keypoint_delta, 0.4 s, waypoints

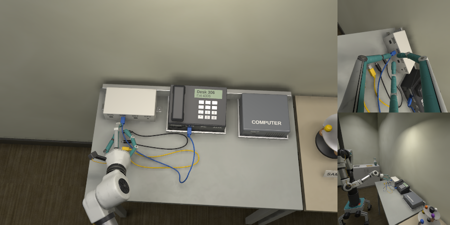R -184 1173 440, -5 53 84, 82 -47 34, 21, tips 0 -16 199, 15 9 200, -15 9 200. Base. Camera 1248, -1 92 40, 100 1 0

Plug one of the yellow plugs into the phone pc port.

R538466473453513471441503498t500499500i500500500m501500500 B500500500
